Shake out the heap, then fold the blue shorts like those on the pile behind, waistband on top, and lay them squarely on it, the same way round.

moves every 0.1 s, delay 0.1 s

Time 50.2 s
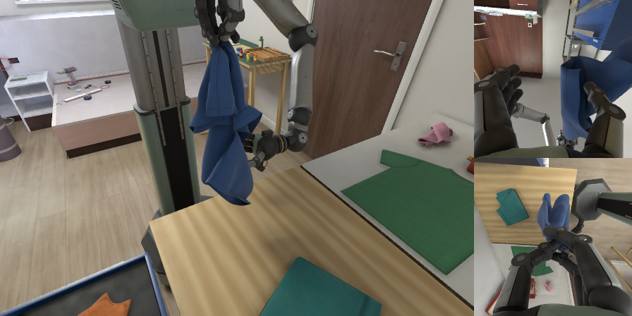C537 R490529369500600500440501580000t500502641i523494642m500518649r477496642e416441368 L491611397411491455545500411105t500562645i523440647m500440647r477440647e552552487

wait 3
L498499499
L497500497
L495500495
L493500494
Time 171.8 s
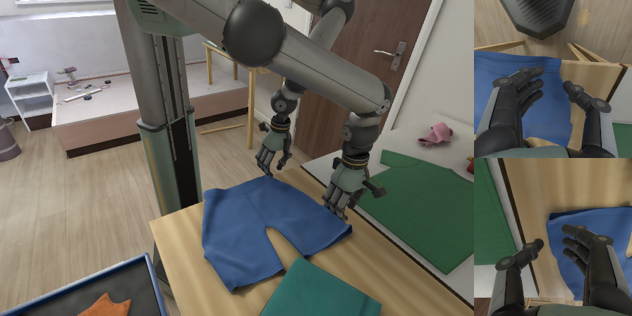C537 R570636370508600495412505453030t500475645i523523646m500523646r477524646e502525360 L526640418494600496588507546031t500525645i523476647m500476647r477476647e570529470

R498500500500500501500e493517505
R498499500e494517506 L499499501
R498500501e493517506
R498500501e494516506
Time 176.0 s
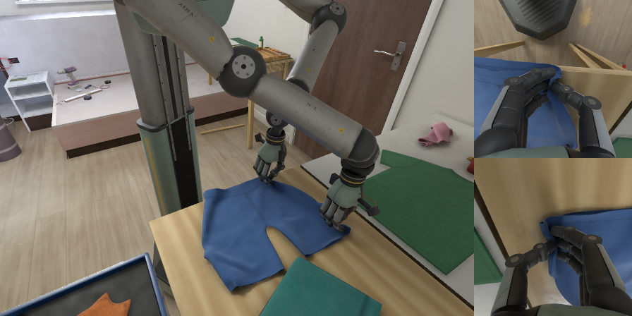C537 R568649369498600495412496453000t500496639i523506643m500513645r477508643e498546377 L523650417494600496589507546000t500505639i523495643m500487645r477494643e565535468

Ri500497499m500489497r500497499 L498500500
Rt500510496r500497499 Lt500490495m500512496r500504499
Rm500488497 Li500503499
Rt500510495i500498500 Lm500512496
Rm500487496r500497499 Lt500489495i500503499m500513496
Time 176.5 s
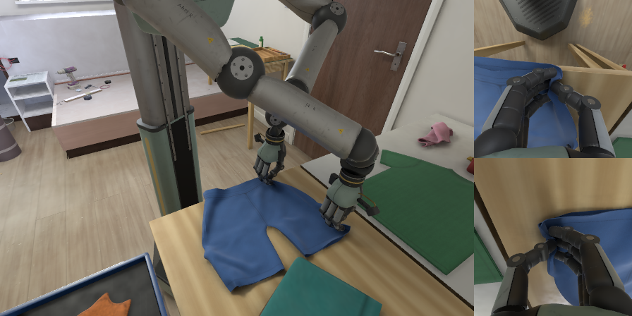C537 R568649369498600495412496453000t500497640i523502642m500513646r477505643e497546376 L522650417494600496588507546000t500505640i523497643m500487646r477496643e565536468

Rt500511494i500498500
Lr500504499
R496499500 L499499501i500503499
R496492499m500486496 L499495501t500488494m500514495
R495484499i500499500r500497500 L498490500r500504498
R495478499t500510495e492504491 L497487499e503491495
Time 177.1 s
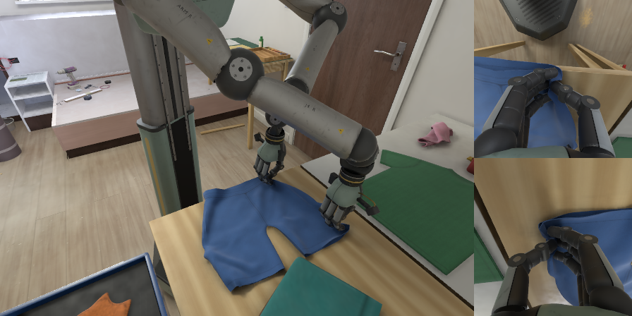C537 R568648369498600495412496453000t500499640i523501642m500514647r477504643e496547375 L522649417494600496589507546000t500505641i523499643m500487647r477497644e566535468

R493477498i500498500m500485494e492504491 L496486499i500502499
R491476497m500485494r500497499e493503492 L494486498t500488494r500504499
R488477496i500498500m500484494 L493486497i500502499
R486477494t500508496r500497499 L492486497m500515495
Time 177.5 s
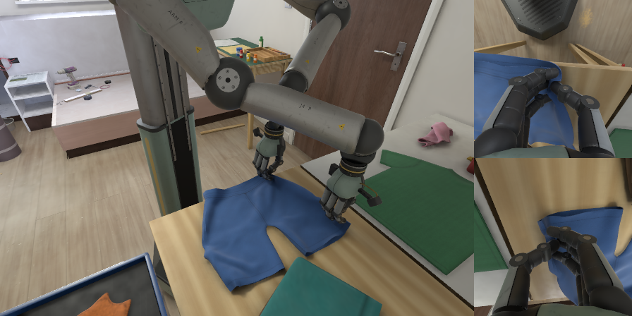C537 R565638368498600494412496453000t500502639i523499642m500513648r477502643e491550370 L521643416494600496588507546000t500504641i523499643m500487647r477498643e567532466

R486478494 L491487497i500503499m500516494
R488483496t500508496i500498499m500484494e495507503 L492490497t500488493r500503498
R494488499500499500500r500498499e494515517 L494493498t500487493
R494490500t500509495r500497499e492523531 L495495499
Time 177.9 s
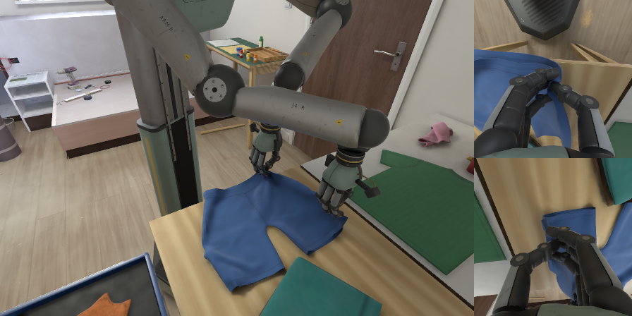C537 R560630365499600494412496454000t500502639i523498642m500512648r477501643e487553368 L517638414494600496588507546000t500504641i523501642m500487647r477499643e567530464

R489492498500500501500m500484493e492521533 L495495499r500503499
R486494497i500499500e495514524 L495495499
R491494498e499505512 L496496499
Re500500502 Lm500517494
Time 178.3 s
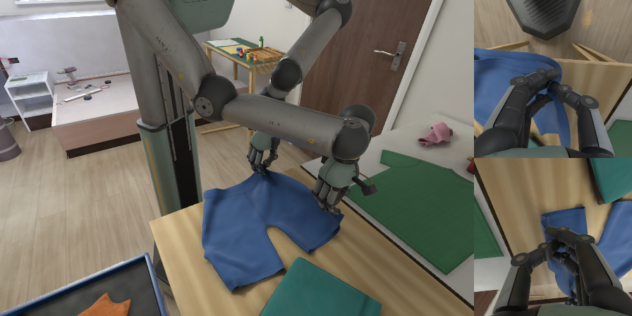C537 R556626363498600495412496453000t500503639i523497642m500512648r477500643e483562381 L516636413494600496588507546000t500504641i523502642m500486647r477500643e566529463

R499498500t500509495i500499500m500483493 L499499500
hold
Lr500503499
Rt500510495r500497499 Li500501500
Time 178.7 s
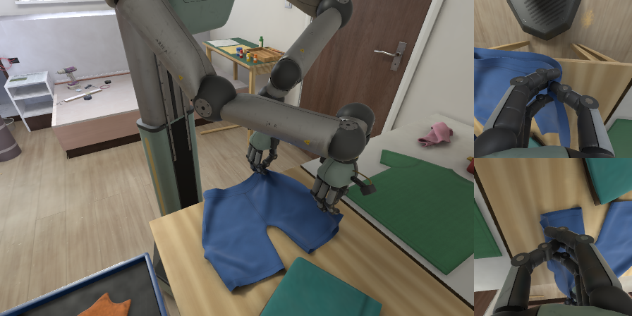C537 R556626363498600494412496453000t500503639i523496642m500512648r477500643e483562382 L515636413494600496588507546000t500504641i523502642m500486648r477500643e566529462

hold
R499498502i500499500 Lt500487493
Rt500510494m500481492r500497499
hold
Ri500499500r500497499
Li500502500m500518494
R498498501500501499500t500510494 Lt500486493
R498498501500501495500r500497498e486510501
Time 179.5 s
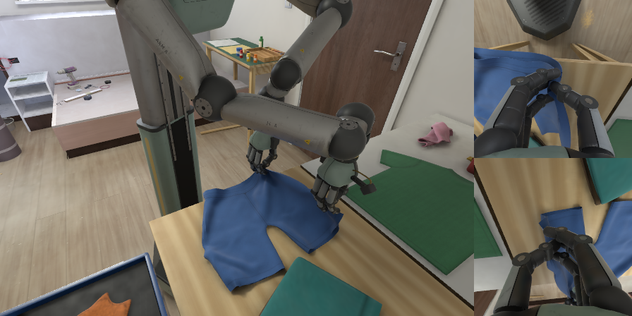C537 R556626363498600494412496453000t500503640i523495642m500512649r477499643e483562382 L515636413494600496588507546000t500504642i523502642m500486648r477501643e566529462

R498498501499500491500 Lt500485492i500502499m500518493r500504499
R497499500499499489500e472516494 Lm500519493
R497499500499500489500 Lr500504498
R497499500499500489500 Lr500504498
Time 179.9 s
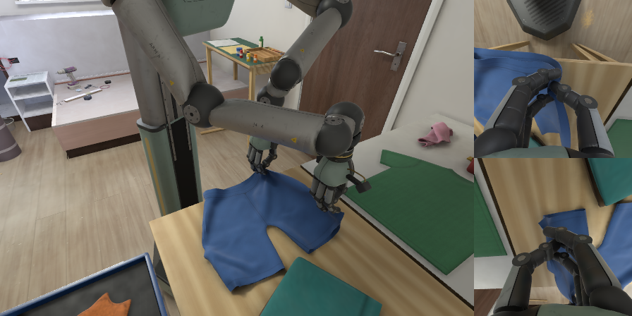C537 R556626363509599494412505453000t500504640i523494642m500512649r477498643e475568382 L515636413494600496588507546000t500504642i523504642m500486648r477501644e566529462

R499499501500499491500
R499499501500500495500
hold
hold
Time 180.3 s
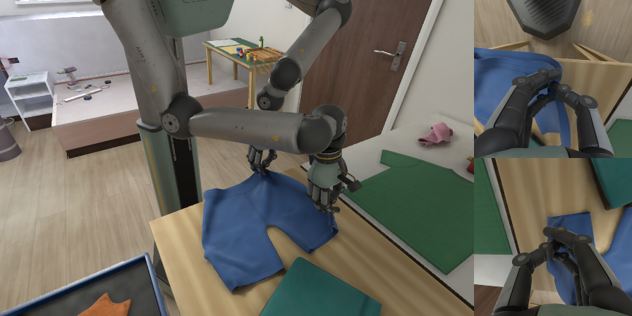C537 R556626363521597493413515453000t500504640i523494642m500512649r477498643e465571378 L515636413494600496588507546000t500504642i523504642m500486649r477502643e566529462

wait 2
R499499500
hold
R500499500
hold
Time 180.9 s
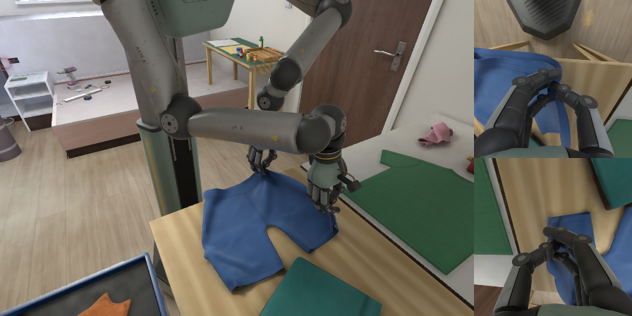C537 R556626363521597493413516453000t500504640i523494642m500512649r477498643e465571377 L515636413494600496588507546000t500504642i523504642m500486649r477502643e566529462

hold
hold
hold
Re502495490
Re504490479
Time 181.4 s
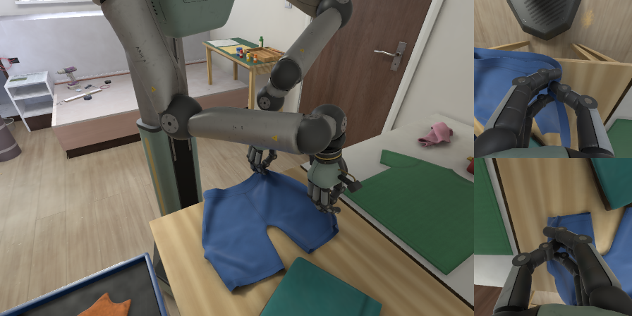C537 R556626363521597493413516453000t500504640i523494642m500512649r477498643e465571377 L515636413494600496588507546000t500504642i523504642m500486649r477502643e566529462

Re504487473
Re504485471
R499498500e504483470
R499498500e504482471
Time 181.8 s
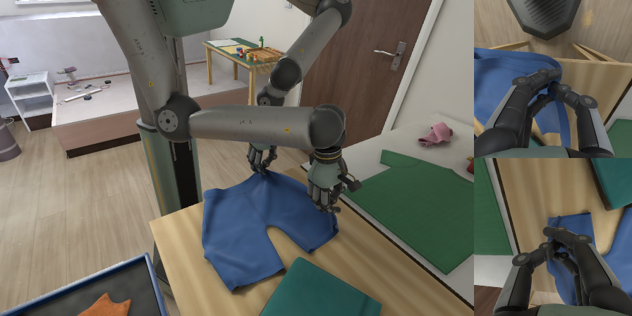C537 R556626363521597493413516453000t500504640i523494642m500512649r477498643e466566367 L515636413494600496588507546000t500504642i523504642m500486649r477502643e566529462

R500498500e505481473
Re505480474
Re506478475
R500499501e508471470 Lt500485491
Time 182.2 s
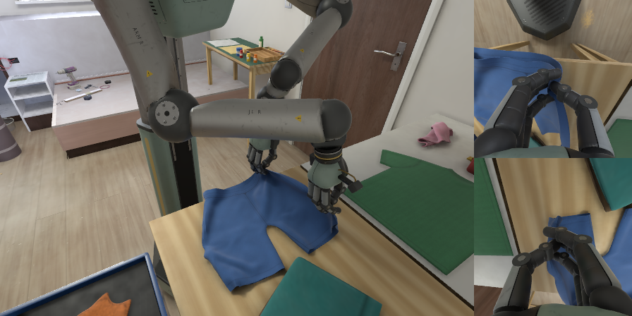C537 R556626363521597493413516453000t500504640i523494642m500512649r477498643e467560357 L515636413494600496588507546000t500504642i523504642m500486649r477502643e566529462

Re508473475
R500498500500500499500e508475480
Re509475482
Re511474484
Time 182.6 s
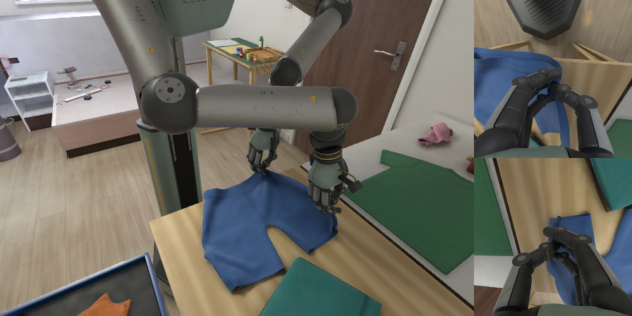C537 R556626363522597493413516453000t500504640i523494642m500512649r477498643e470549346 L515636413494600496588507546000t500504642i523504642m500486649r477502643e566529462

R500498501e512473486
Re513473489
Re514473491
R500498500e514473492
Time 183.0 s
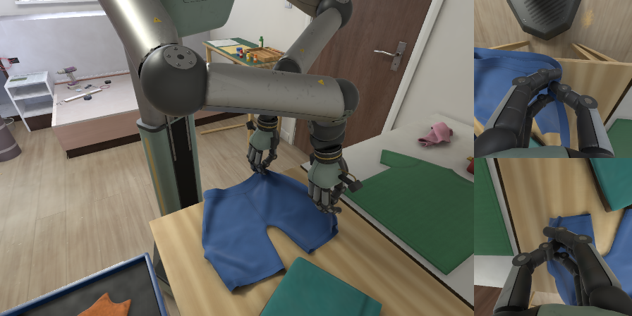C537 R556626363522597493413516453000t500504640i523494642m500512649r477498643e474537340 L515636413494600496588507546000t500504642i523504642m500486649r477502643e566529462

Re515473495
Re515473497
Re511481499
hold
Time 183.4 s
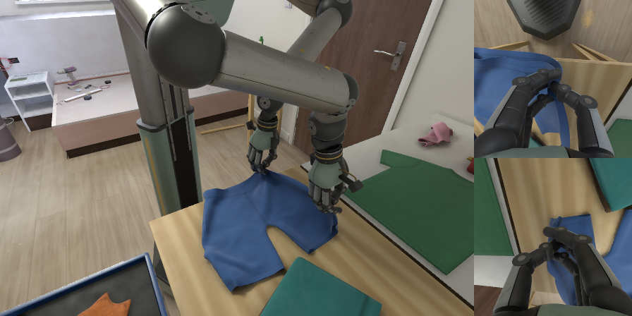C537 R555626363521597493413516453000t500504640i523494642m500512649r477498643e480525337 L515636413494600496588507546000t500504642i523504642m500486649r477502643e566529462

R500499501
hold
hold
R488491495500500501500 L492495497
R476483488500500503500 L485490494
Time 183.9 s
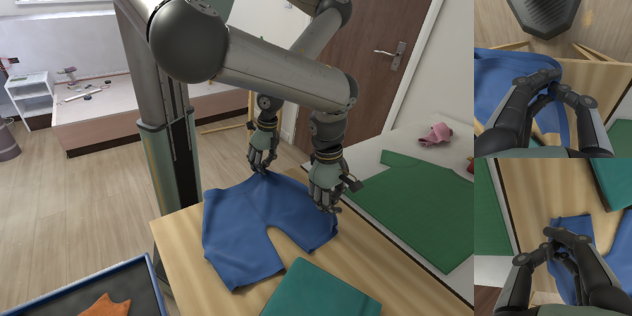C537 R556626363521597493413516453000t500504640i523494642m500512649r477498643e481523337 L515636413494600496588507546000t500504642i523504642m500486649r477502643e566529462

R470481484500501504500 L481488492
R467484484500501504500 L479490491
R465487483500500504500 L478492491
R464490483501500504500 L478494490
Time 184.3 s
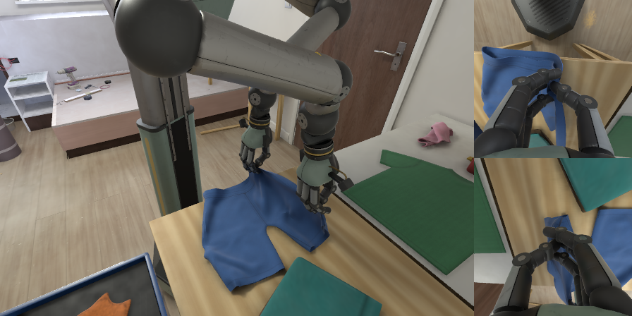C537 R544619357517598493412512454000t500504640i523494642m500512649r477498643e472519330 L508632409494600496589507546000t500504642i523504642m500486649r477502643e562529457

R463494482501500504500 L478496490
R462497482500500504500 L478498490
R462501482500500504500 L478500491
R464504483500500504500 L478501491
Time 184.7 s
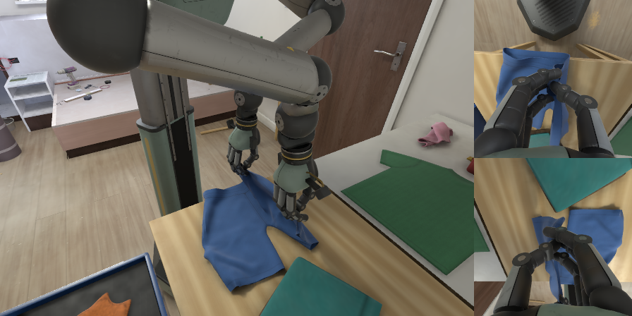C537 R528617348511599494412507453000t500504640i523494642m500512649r477498643e460516323 L498630404494600496589507546000t500504642i523504642m500486649r477502643e556530449

R465507484500500504500 L479503491
R467510484500500504500 L480505492
R470513485500500504500 L482507493
R472515487500500504500 L483508493
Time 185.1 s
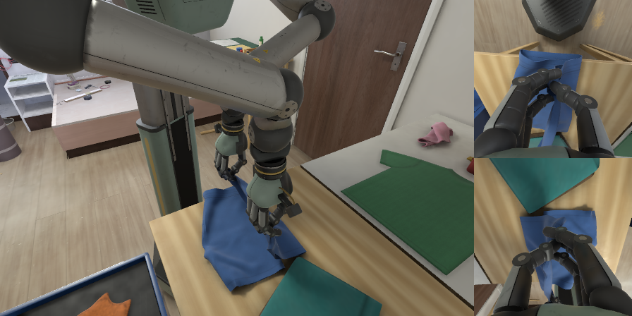C537 R513620341506600494412502453000t500504640i523494642m500512649r477498643e448515320 L489632399494600497588507546000t500504642i523504642m500486649r477502643e548533444

R475517489500500504500 L485509494
R478518490500500504500 L486510495
R482518491500501504500 L489510496e487503493
R484520493500501504500 L491511497
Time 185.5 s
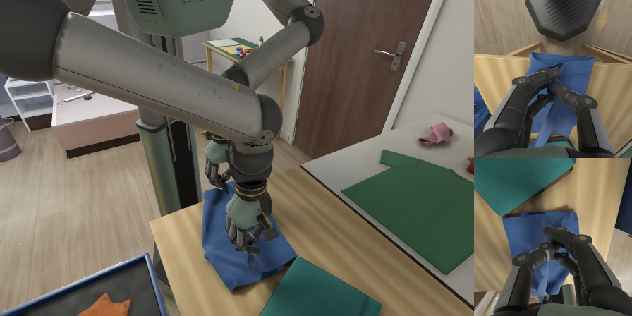C537 R502628335500600494412497453000t500504640i523494642m500512649r477498643e443517320 L483636396494600497589507546000t500504642i523504642m500486649r477502643e541536440

R487520494i500499500 L492510497
R489518496e500505501 L494509499e491511501
R494510498 L496506501
L499502502
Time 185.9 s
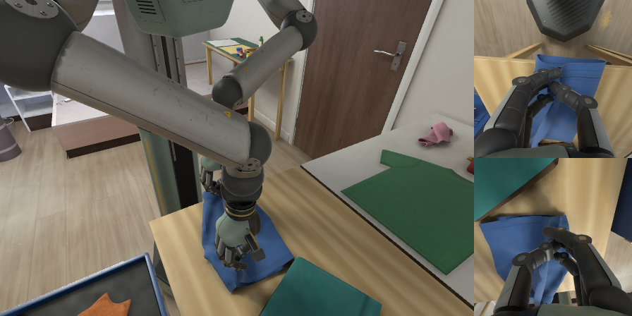C537 R496637332496600494411494454000t500504640i523494642m500512649r477498643e442520320 L479640394494600496589507546000t500504642i523504642m500486649r477502643e537539439

R500499501
hold
R499499501500500499500
R495500499502500496500 L499500501
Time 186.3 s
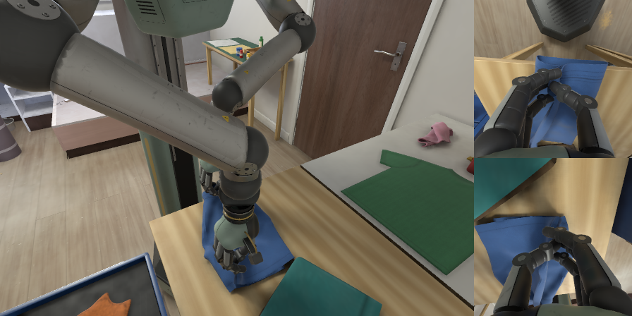C537 R496638331496600494411494454000t500504640i523493642m500512649r477498643e442520320 L479641394494600496589507546000t500504642i523504642m500486649r477502643e536540439

R490501496505500492500 L498501501500500501500
R488502495506500490500 L498502501500500502500
R489503495506499490500 L498503501499499502500
R492504496506499490500 L498503501
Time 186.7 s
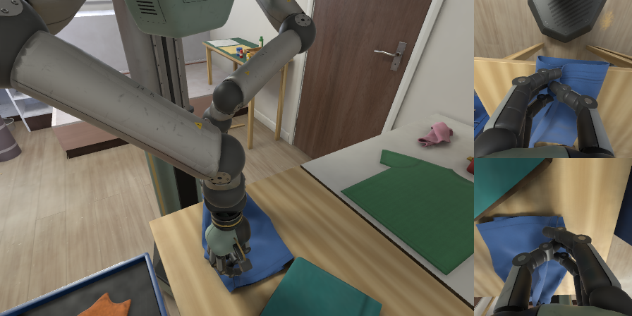C537 R493638330506600500411505454000t500504640i523493642m500512649r477498643e432518319 L479642394493600496588508546000t500504642i523504642m500486649r477501644e536540439

R494505497506500489500 L499503502499500501500
R494506497506500489500 L500504502499500502500
R494508497506500489500 L499504501499500502500
R495511497506500489500 L499505501499500502500
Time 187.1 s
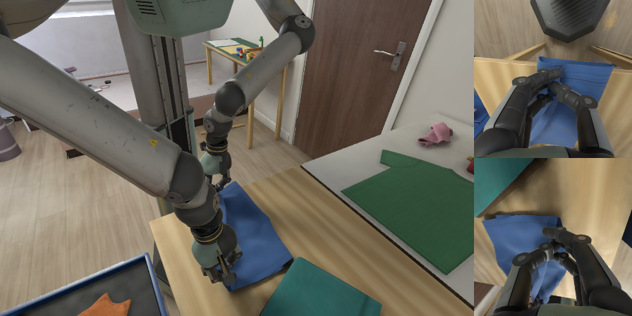C537 R490641329520597510414523455000t500504640i523493642m500512649r477498643e422518320 L478643393490599495588511546000t500504642i523504642m500486649r477501644e537541441

R496512498506500490500t500510494 L500505502499500502500
R498507501504500494500m500480492r500499500
L500500501
hold
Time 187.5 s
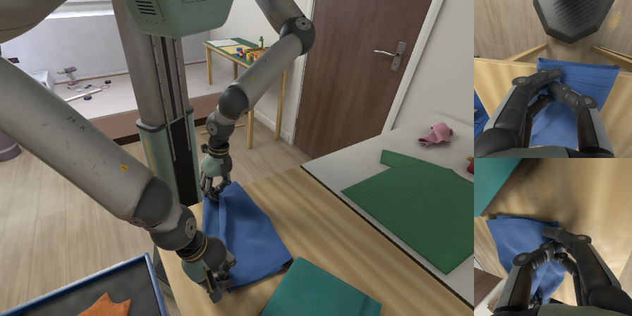C537 R489646328533593518418537457000t500505639i523493642m500513649r477496641e418519321 L478645393488599494588513546000t500504642i523504642m500486649r477503643e538542442

Rr500499500
R499499501
hold
hold
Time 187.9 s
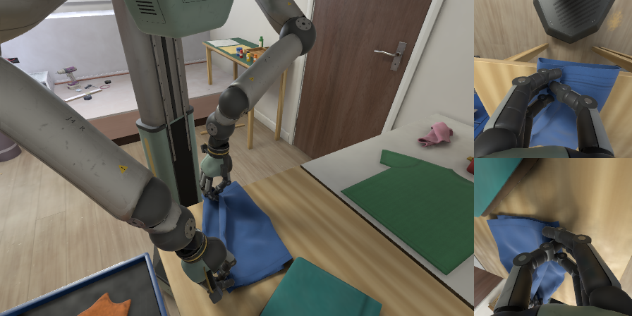C537 R489646328533593518418537457000t500505639i523493642m500513649r477495642e418519321 L478645393488599494588514546000t500504642i523504642m500486649r477503643e538542442

hold
Rm500479491
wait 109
R499499501 L499499501499500501500
R498499500t500507496i500501500m500483493r500501501 L498499500499500502500t500488493i500499500m500518493r500500499
R497498500t500496502i500508503m500488495r500508503 L497499500499500502500t500498499i500492503m500510496r500493502
R497498500t500490505i500511505m500492497r500510505 L497499500499500502500t500504502i500489505m500507498r500490504
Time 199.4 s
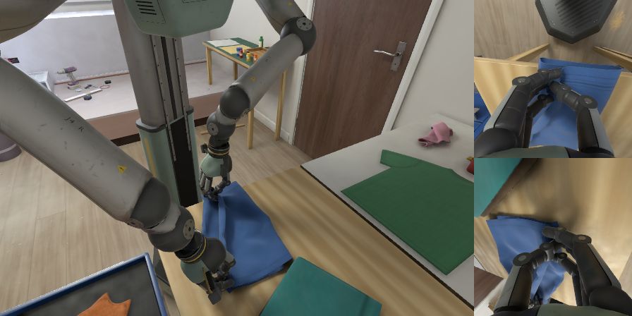C537 R489646327533593518418537457000t500505640i523494642m500513649r477495642e417519321 L477645393486599493588516546000t500504642i523503642m500486649r477502643e538542442

R497498500t500485505i500514504m500496497r500512504 L498498500499500502500t500510503i500485504m500502498r500486504
R497498500t500490504i500507502m500494497r500506502 L498498500499500502500t500508503i500490503m500505498r500493503
R497498500t500490503i500506501m500498498r500506501 L498499500t500510502i500492501m500500498r500493501
R497497500t500496501i500502500m500499499r500502500 L497499500499500502500t500504501i500498500m500500499r500498500
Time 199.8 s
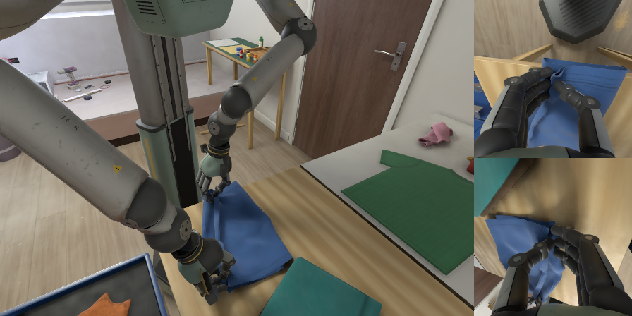C537 R487645327533593518418537457000t500493644i523506646m500509647r477507646e416519321 L476645392483598492587519546004t500512645i523489647m500489647r477490647e539543443

R497496500t500494500i500505500m500503499r500505500 L497498500498500502500t500504500i500497500m500496500r500496500
R497494500t500498500i500502500m500501500r500501500 L497498500t500505500i500494500m500493501r500494500
R497492499t500495500i500505500m500504500r500504500 L498499501499500501500t500508499i500491500m500490500r500491500
R496491499t500493500i500507500m500507500r500507500 Lr500492500
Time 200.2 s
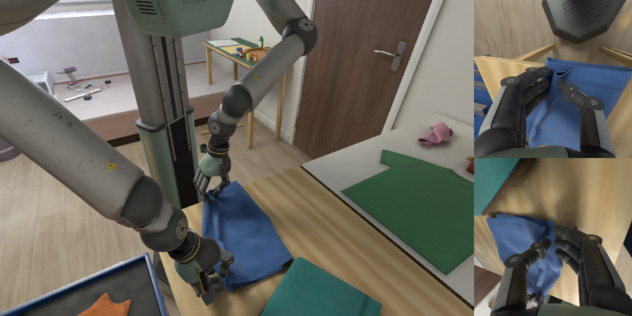C537 R486644326533593518418537457004t500488645i523510646m500510646r477510646e415518321 L475645392481598490587521545015t500517646i523484647m500485647r477485647e540543444

R498493500t500490500i500510500m500510500r500510500 Li500495500
Rt500490500i500510500m500510500r500510500 Lt500503500
hold
Ri500503500
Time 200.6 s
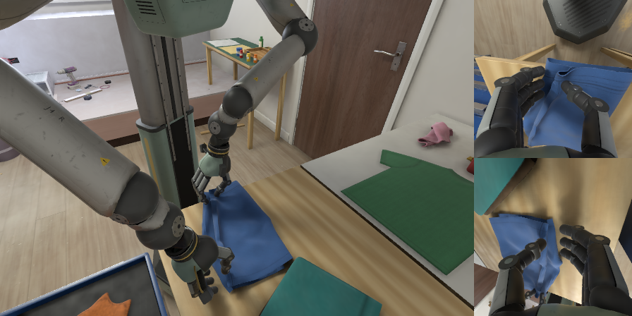C537 R485642326533593518418537457024t500479645i523521646m500520646r477520646e413516321 L475645392481598490587522545027t500523645i523478647m500479646r477478647e540543444

R499499502499500500500
R500497506498501502500
R501494512497502505500t500499500i500501500
R502492518496504509500
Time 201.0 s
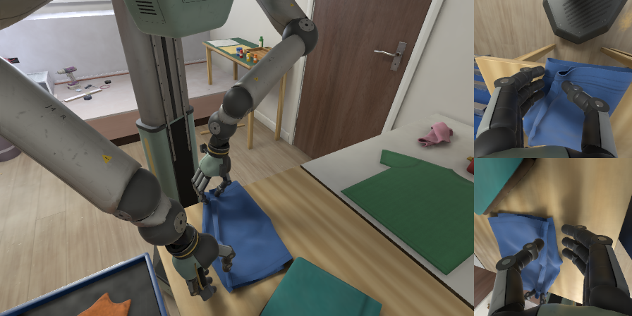C537 R485641327531594516416535458029t500476645i523522646m500523646r477522646e413516321 L475645392481598490587522545027t500523645i523478647m500478646r477478647e540543444

R502492522495505511500 L500499501
R502494524495505512500
R501496524495505512500t500499500m500501500r500501500
R500498522495505511500
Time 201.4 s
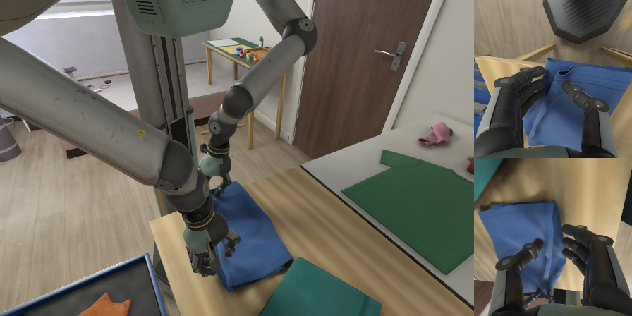C537 R486639336516598507409518462029t500475645i523523646m500523646r477522646e418516320 L475645392481598490587522545027t500523645i523478647m500478646r477478647e540543444

R500499522495504510500t500499500i500501500m500501500r500502500
R500501522496504510500m500501500
R499503521496504509500t500499500i500501500m500501500
R499505521496504509500i500501500
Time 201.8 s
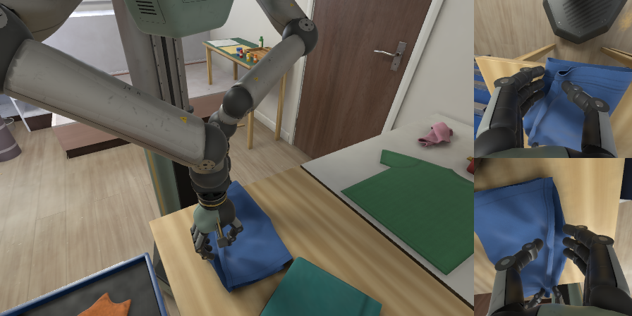C537 R485639345502600500405501467031t500474645i523524646m500524646r477524646e429521320 L475645392481598490587522545027t500523645i523478647m500478646r477478647e540543444

R498506521496504509500
R498506516496503508500
R498504512497502506500
R499502507
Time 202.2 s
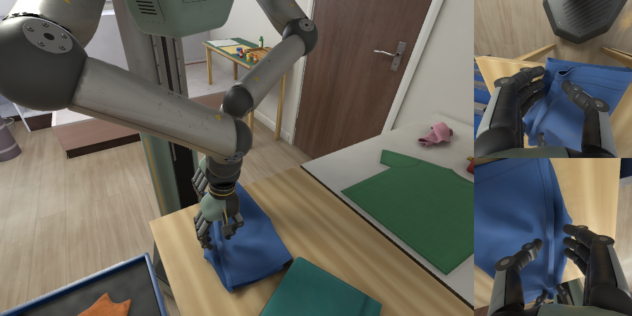C537 R484642352490599494405488472032t500474645i523525647m500524646r477524646e441527323 L475645392481598490587522545027t500523645i523478647m500478646r477478647e540543444

hold
hold
hold
hold
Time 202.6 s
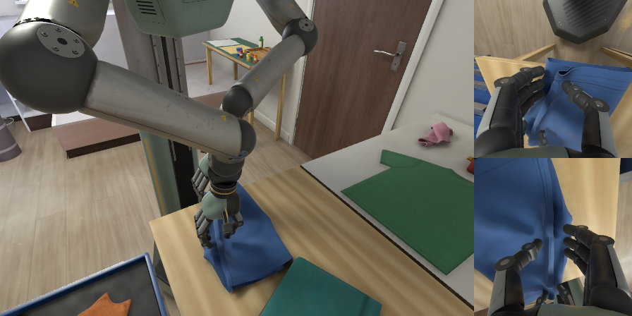C537 R484642353488599493405487473032t500474645i523525647m500524646r477524646e443528323 L475645392481598490587522545027t500523645i523478647m500478646r477478647e540543444

hold
hold
R500499502
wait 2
R500500501
hold
Li500501500
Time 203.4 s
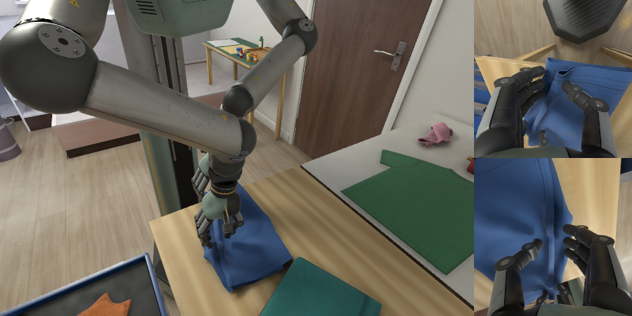C537 R484642353488599493405487473032t500474645i523525647m500524646r477524646e443528323 L475645392481598490587522545027t500523645i523478647m500478646r477478647e540543444

R500501502 L500500501
R500504502t500501500 L501502501t500499500r500502500
R500506502t500504499i500498500m500498500r500498500 L501503502t500495499i500503499m500502500r500503499
R500507503t500501500i500499500m500499500r500499500 L501503502t500499500i500501500m500499500r500501500
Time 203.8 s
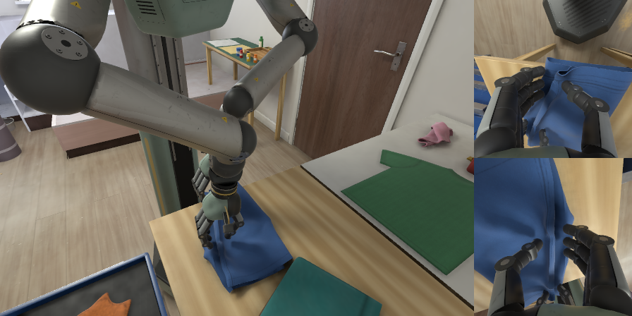C537 R484644353488599494405487473032t500474645i523525647m500524646r477524646e444529324 L475645392481598490587522545027t500523645i523479647m500478646r477478647e540543444

R500507503t500501500 L501502501t500497499i500502499m500502499r500502499
R499506503t500506498i500497499m500497499r500497499 L501502501t500499500i500501500m500501500r500501500
R499504502t500501500i500499500m500499500r500499500 L501502501m500501500
R499502501t500503500i500496500m500496500r500496500 Lt500495499i500503500m500502500r500503500
